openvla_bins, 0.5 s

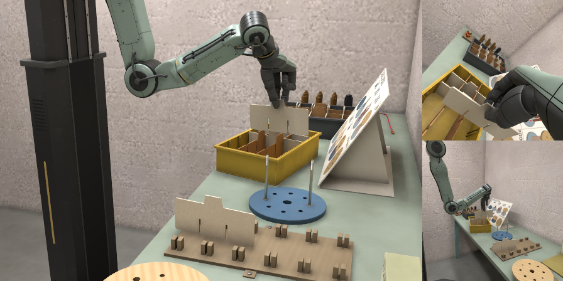R 194 -114 1390, 13 93 33, 57 -34 75, 0, tips 20 48 148, 31 66 149, 8 66 150, -14 51 68. Base. Camera 541, 0 -95 -31

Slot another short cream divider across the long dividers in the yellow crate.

107 127 154 129 121 126 0 128 128 128 128 128 128 128 128 128 128 128 128 128 128 128
